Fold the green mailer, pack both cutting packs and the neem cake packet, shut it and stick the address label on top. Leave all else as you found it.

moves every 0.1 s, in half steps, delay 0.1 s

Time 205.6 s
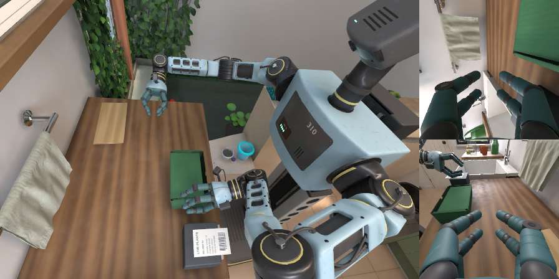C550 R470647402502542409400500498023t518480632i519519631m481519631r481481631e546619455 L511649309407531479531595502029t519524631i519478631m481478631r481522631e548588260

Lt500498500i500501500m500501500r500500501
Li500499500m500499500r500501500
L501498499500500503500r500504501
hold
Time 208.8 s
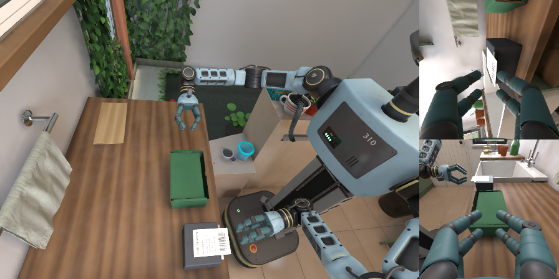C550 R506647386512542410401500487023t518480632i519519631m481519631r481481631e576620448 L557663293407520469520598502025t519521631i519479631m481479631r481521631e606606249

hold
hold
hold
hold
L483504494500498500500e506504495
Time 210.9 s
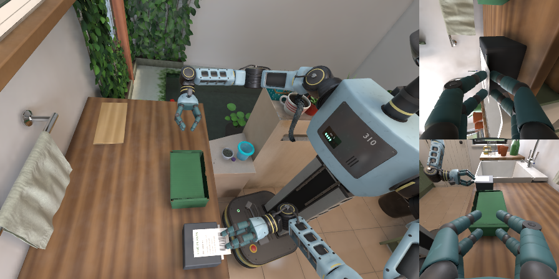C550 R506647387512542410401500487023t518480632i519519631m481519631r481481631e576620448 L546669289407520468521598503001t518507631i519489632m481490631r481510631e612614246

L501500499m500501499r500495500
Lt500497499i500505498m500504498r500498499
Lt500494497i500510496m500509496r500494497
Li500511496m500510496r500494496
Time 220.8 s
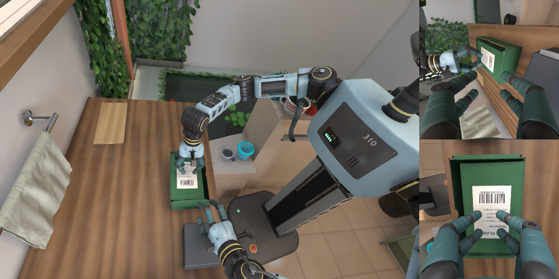C550 R511662349502599487401500489023t518480632i519519631m481521632r481481631e557615417 L525648303467549581507587450039t518528631i519472631m481472631r481528631e615602239

R503528506m500499500
R503522503
R503516503
hold
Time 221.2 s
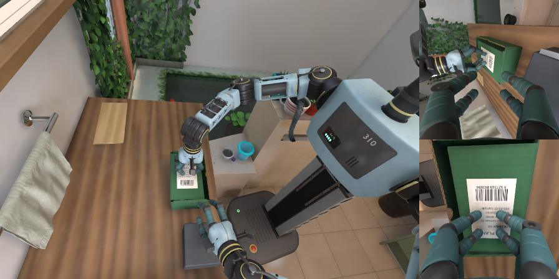C550 R510666350500600500401500489023t518480632i519519631m481520631r481481631e556615412 L525648303468549581507587451039t518528631i519472631m481472631r481528631e615602239

R501510501
R503496497i500500501
R503480492t500501499
R506474475
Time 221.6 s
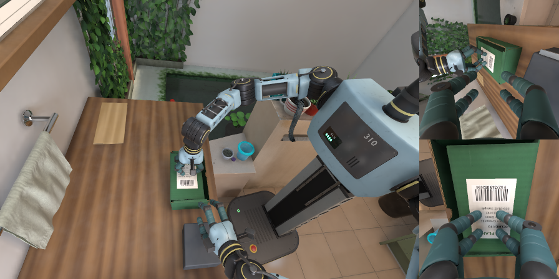C550 R510666350499600500401499489023t518480632i519519631m481520631r481481631e556615412 L525648303468549581507587451039t518528631i519472631m481472631r481528631e615602239

R510476458e491484462
R511494451
R508508454
R507520469
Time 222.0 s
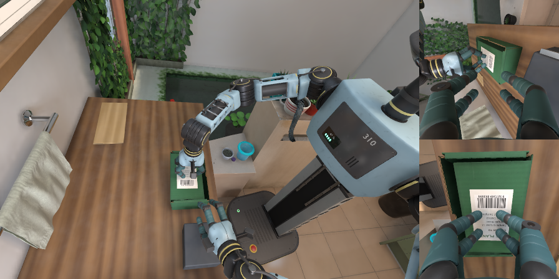C550 R511664345500600500401500489022t518481631i519519631m481519631r481481631e555613408 L525648303468549581507587450039t518528631i519472631m481472631r481528631e615602239

R503524483
R502522496
R503516500
R507514502i500501500
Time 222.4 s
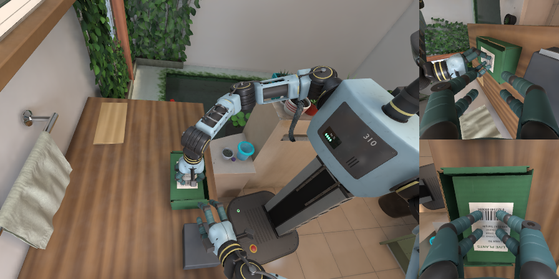C550 R511666341500600500401500489021t518481631i519519631m481519631r481481631e555613404 L525648303468549581507587451039t518528631i519472631m481472631r481528631e615602239

R510514502
R510514502
R510514502
hold
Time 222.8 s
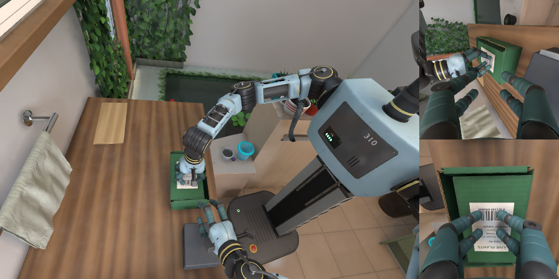C550 R512666341498600500401498489022t518481631i519520631m481521631r481481631e555614404 L525648303468549581507587451039t518528631i519472631m481472631r481528631e615602239

Rm500497501
hold
Ri500498501
Ri500497500m500495500
hold
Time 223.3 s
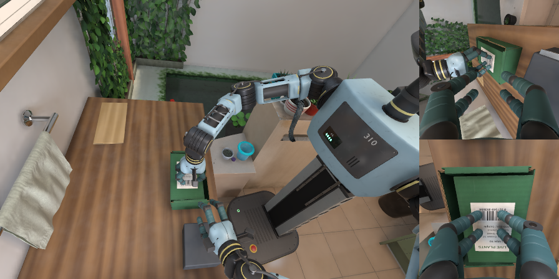C550 R512666341498600500401498489023t518481631i519521631m481522631r481481631e555614405 L525648303468549581507587450039t518528631i519472631m481472631r481528631e615602239

R507512502i500496500
R507506502m500494500
R507498502
R504492502m500494500
R504480504t500498500i500499500m500497500r500499500
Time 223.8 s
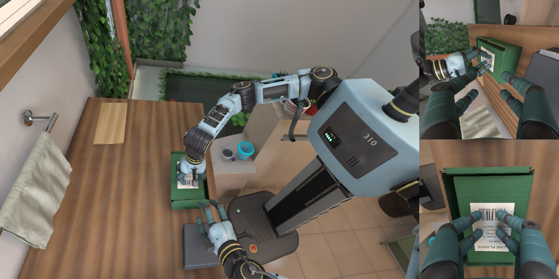C550 R513666341499600500401499489021t518481631i519519631m481518631r481481631e555614405 L525648303468549581507587451039t518528631i519472631m481472631r481528631e615602239

R507448516
R510416531t500495500i500506500m500507500r500496500
R517408561m500508500r500496500 L504498502
R521416590t500495500i500507500m500509500r500495500
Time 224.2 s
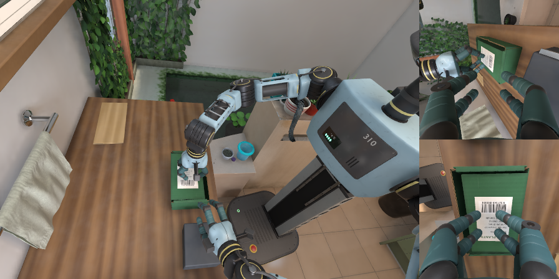C550 R513658343499600500401499489025t518478631i519520631m481519631r481479631e555612407 L525648303468549581507587451039t518528631i519472631m481472631r481528631e615602239

R528428611t500495501i500507500m500508500r500494500e508478602
R529436624t500495501i500506500m500506500r500494500e515470612
R532438627t500494500i500507500m500507500r500493500e522466614
R530442623e528460608
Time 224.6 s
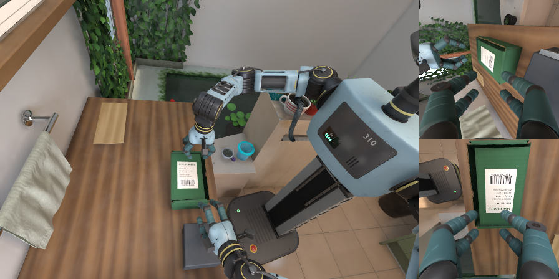C550 R517647360499600499401499489039t518472632i519527631m481527631r481472631e556609422 L525648303468549581507587451039t518528631i519472631m481472631r481528631e615602239

R527450604t500496500i500505500m500505500r500495500e528466589
R522462578t500497500r500497500e524472563
R513478548
hold
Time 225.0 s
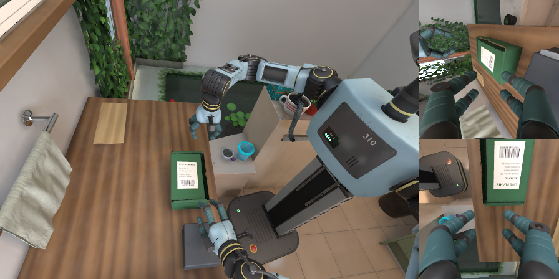C550 R521639375499600499401499489048t518468631i519532631m481532631r481468631e560603438 L525648303468549581507587450039t518528631i519472631m481472631r481528631e615602239

R504496510
hold
R504498502
hold
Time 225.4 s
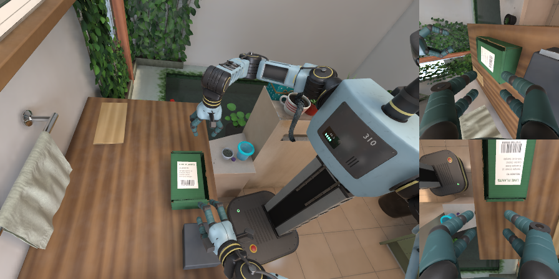C550 R521639377500600500401500489050t518467631i519533631m481533631r481467631e562602440 L525648303468549581507587451039t518528631i519472631m481472631r481528631e615602239

hold
hold
R501500501
hold
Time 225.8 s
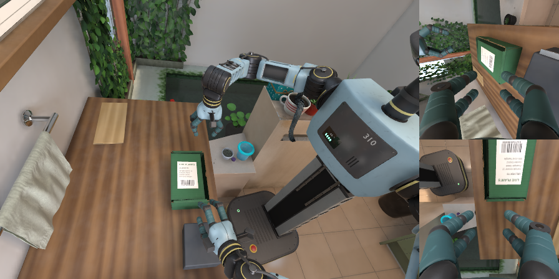C550 R522639377500600500401500489050t518467631i519533631m481533631r481467631e562602440 L525648303468549581507587450039t518528631i519472631m481472631r481528631e615602239

hold
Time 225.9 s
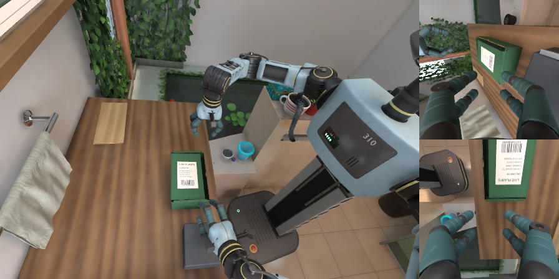C550 R522639377500600500401500489050t518467631i519533631m481533631r481467631e562602440 L525648303468549581507587450039t518528631i519472631m481472631r481528631e615602239

R501500501
done
